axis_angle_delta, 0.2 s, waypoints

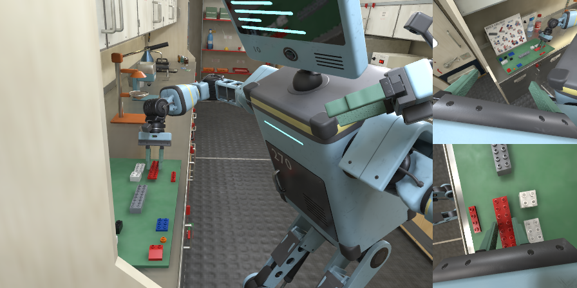R 414 -373 39, 14 37 -92, 94 -34 0, 31. L 252 262 417, 64 -59 -50, -77 -53 -36, 110. Base. Camera 619 610 551, -38 -84 -39, -92 39 5

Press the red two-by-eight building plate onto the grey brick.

right position: 0.3 0.7 2.1; rotation: 0.00 0.00 -1.00 3.5; gripper: 0.0
left position: 0.0 0.0 0.0
